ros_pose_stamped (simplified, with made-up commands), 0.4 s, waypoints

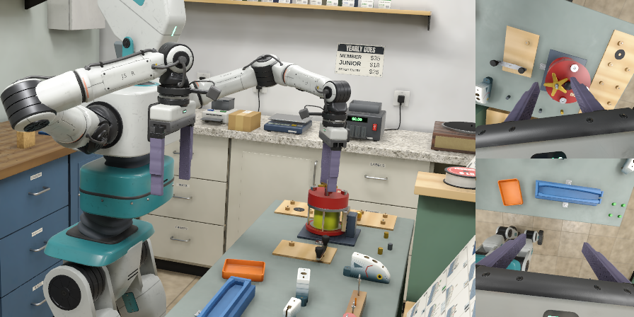R 320 -340 271, 0 0 -100, 0 -100 0, 128. L 552 213 162, 0 0 -100, -43 90 0, 71. Base. Camera 877 -1585 654, -31 92 -23, 94 33 5
right_pose: {position: {x: 0.3199, y: -0.3399, z: 0.2712}, orientation: {x: 1.000, y: -0.001, z: 0.001, w: 0.002}}
right_gripper: {position: 0.1280}
left_pose: {position: {x: 0.5521, y: 0.2135, z: 0.1622}, orientation: {x: 0.221, y: -0.975, z: 0.000, w: 0.002}}
left_gripper: {position: 0.0707}
base: {forward: 0.0000, left: 0.0000, turn_left: 0.000}

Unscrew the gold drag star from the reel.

right_pose: {position: {x: 0.3200, y: -0.3398, z: 0.2713}, orientation: {x: 1.000, y: -0.001, z: 0.001, w: 0.002}}
left_pose: {position: {x: 0.5485, y: 0.2140, z: 0.1628}, orientation: {x: -0.224, y: -0.975, z: -0.001, w: 0.000}}
base: {forward: 0.0001, left: 0.0000, turn_left: 0.000}
